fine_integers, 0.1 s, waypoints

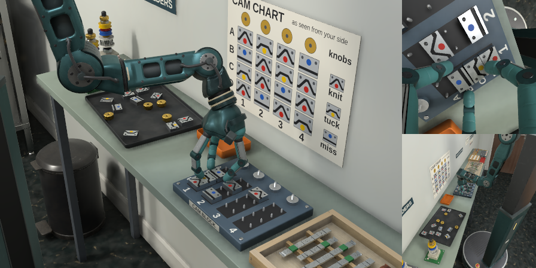R 410 39 44, -20 -17 -97, -92 37 12, 52, tips 0 -35 152, 29 17 152, -30 18 153. Base. Camera 462 -976 729, -7 86 -50, 100 7 -1
40989,3852,4373,16285,-23790,385,5243,0,-3465,15234,2917,1684,15205,-3049,1760,15251,0,0,0

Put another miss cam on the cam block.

41029,3815,5131,16280,-23793,392,4554,0,-3268,15234,2668,1527,15191,-2752,1612,15201,-34,-1,-2
